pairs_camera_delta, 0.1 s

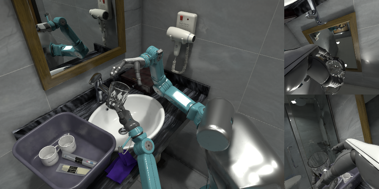R -66 -65 845, -16 86 -49, -94 -29 -20, 96, tips 16 -12 123, 21 106 124, 4 106 125. L -111 34 819, -40 -75 -53, 27 45 -85, 64, tips 16 -9 125, 21 -86 126, 4 -88 125. Camera 1651, 0 -80 -60

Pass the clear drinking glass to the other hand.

R: position x=+0 y=+0 z=+0 thumb thumb_x=+0 thumb_y=+0 thumb_z=+0 index index_x=+0 index_y=+0 index_z=+0 | L: position x=+14 y=-3 z=+1 rotation rx=+3.4 ry=+1.0 rz=-1.0 grip=-15 thumb thumb_x=+2 thumb_y=-38 thumb_z=-8 index index_x=-1 index_y=+26 index_z=-3 middle middle_x=+0 middle_y=+15 middle_z=-2
